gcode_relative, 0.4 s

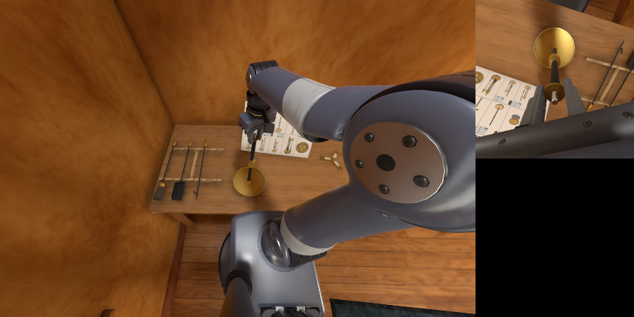R 379 91 394, 0 0 -100, -51 86 0, 27. Base. Head 0 57. Camera 10 153 835, 54 0 -84, 0 -100 0

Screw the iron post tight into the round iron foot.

G91 G1 X-0.1 Y-1.0 Z0.9 A0.0 B0.0 C-0.3 S43.3
